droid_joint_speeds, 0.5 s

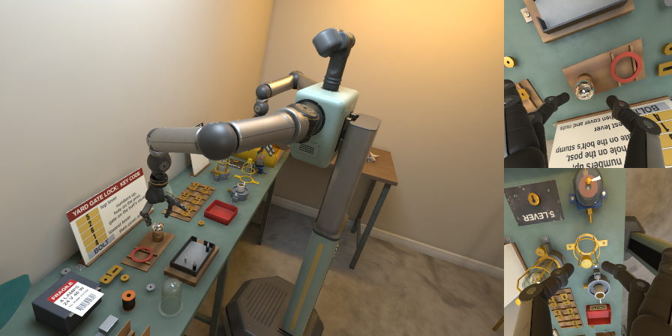R joints 94 44 -102 127 -81 -3 -13, 400 -180 182, -1 0 -100, -99 -11 1, 42, tips 0 -31 145, 23 103 129, 0 29 146, -23 103 129. L joints 99 78 -120 100 -69 -2 9, 426 502 116, 0 -1 -100, 21 98 0, 57, tips 0 38 145, 23 -102 129, 0 -36 147, -23 -102 129. Torso joints 876. Base. Camera -190 1159 824, 35 -82 -46, -87 -47 16

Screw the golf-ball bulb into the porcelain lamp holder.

[0.00, 0.00, 0.00, 0.00, 0.00, 0.00, 0.00, 0.66, 0.000, 0.000, 0.000, 0.000, 0.000, 0.000, 0.000, 0.000, 0.000, 0.000, 0.000, 0.000, -0.04, -0.06, 0.00, -0.02, 0.04, 0.00, 0.04, 0.55, 0.000, 0.000, 0.000, 0.000, 0.000, 0.000, 0.000, 0.000, 0.000, 0.000, 0.000, 0.000, 0.000, 0.000, 0.000, 0.000]
